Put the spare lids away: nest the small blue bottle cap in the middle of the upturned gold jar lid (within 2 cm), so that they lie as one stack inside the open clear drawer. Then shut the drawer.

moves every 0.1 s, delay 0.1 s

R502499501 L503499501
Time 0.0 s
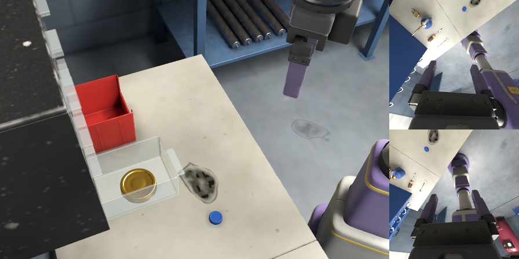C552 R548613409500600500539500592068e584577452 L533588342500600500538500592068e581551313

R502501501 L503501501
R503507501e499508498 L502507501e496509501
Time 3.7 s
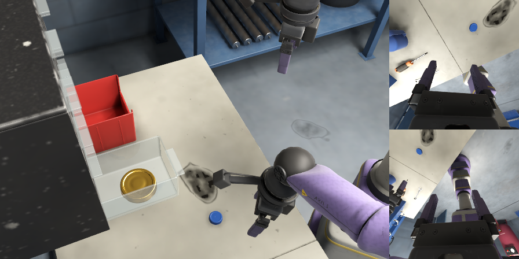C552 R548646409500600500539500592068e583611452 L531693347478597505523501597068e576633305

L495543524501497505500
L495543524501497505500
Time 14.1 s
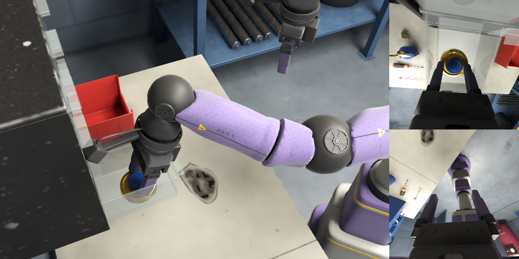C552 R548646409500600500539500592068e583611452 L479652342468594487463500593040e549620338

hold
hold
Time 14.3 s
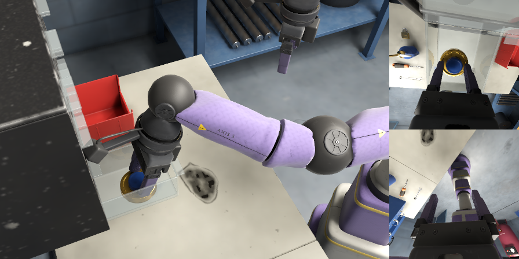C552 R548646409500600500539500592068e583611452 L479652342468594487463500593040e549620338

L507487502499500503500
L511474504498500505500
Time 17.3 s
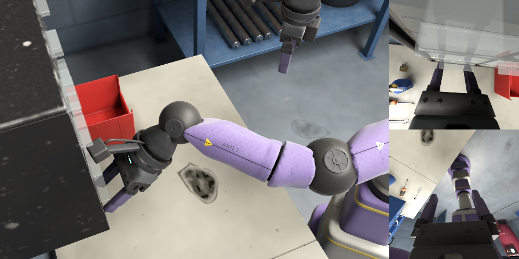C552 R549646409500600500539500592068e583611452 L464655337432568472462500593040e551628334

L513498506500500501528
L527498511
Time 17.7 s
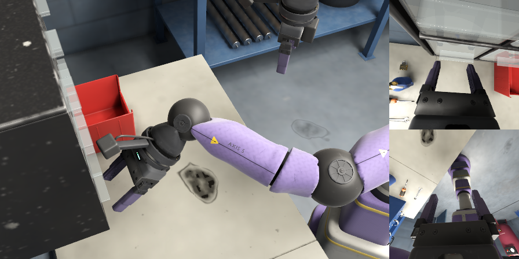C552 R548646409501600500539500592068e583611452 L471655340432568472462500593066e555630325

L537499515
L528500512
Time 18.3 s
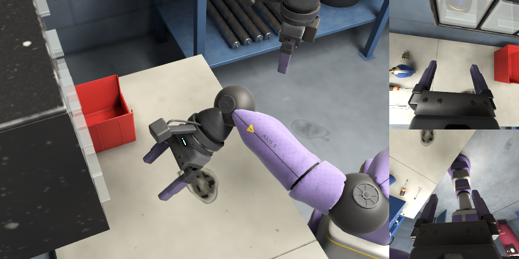C552 R548646409500600500539500592068e583611452 L485655345432568472462500593068e558629320

hold
hold
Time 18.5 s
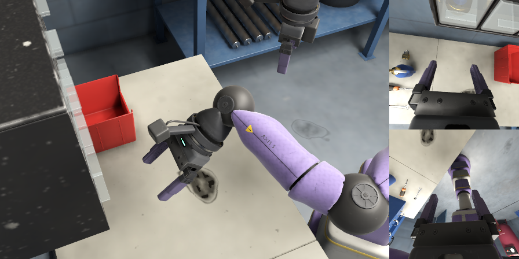C552 R548646409500600500539500592068e583611452 L485655345432568472462500593068e559629320

hold
hold
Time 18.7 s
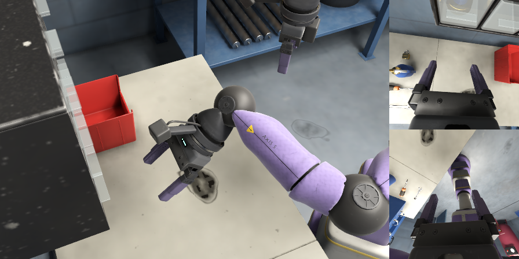C552 R548646409500600500539500592068e583611452 L485655345432568472462500593068e559629320

hold
hold
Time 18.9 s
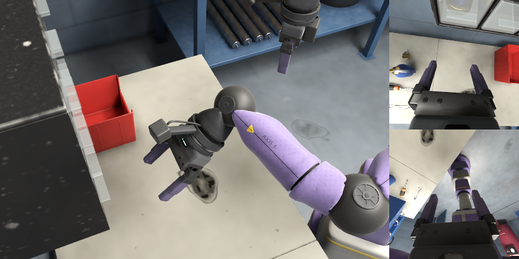C552 R548646409500600500539500592068e583611452 L485655345432568472462500593068e559629320

hold
hold
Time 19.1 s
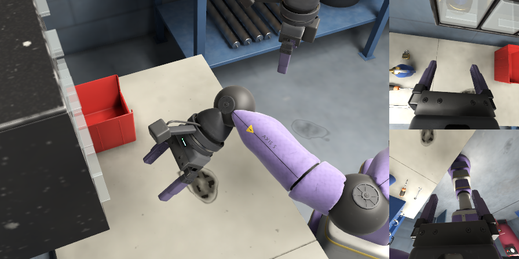C552 R548646409500600500539500592068e583611452 L485655345432568472462500593068e559629320

hold
hold
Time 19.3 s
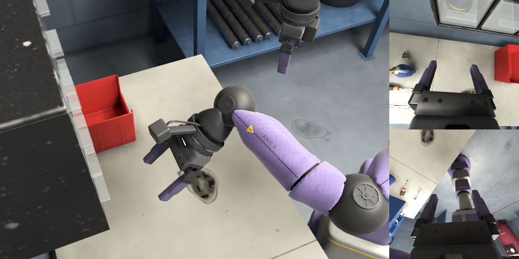C552 R548646409500600500539500592068e583611452 L485655345432568472462500593068e559629320

done
